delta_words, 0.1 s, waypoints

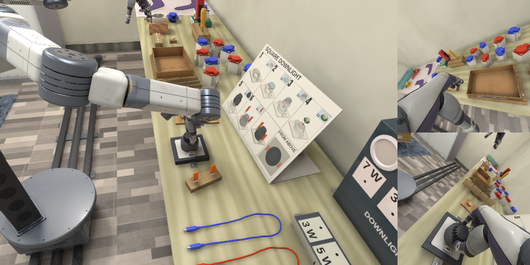R -1 596 652, 0 100 1, -26 0 97, 24, tips 15 19 124, 15 74 125, 6 43 74, -10 40 66, -21 39 60. L -240 412 1192, 0 100 0, -68 0 -73, 96, tips 15 12 123, 21 -106 124, 4 -106 125, -13 -107 122, -28 -104 102. Base. Camera 1468, 3 67 75, 100 -4 0

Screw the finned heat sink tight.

R down 1 near 1 ccw 7 close 3t500501500i500498500m499500500r500500500l500500500 L left 1 B500500500
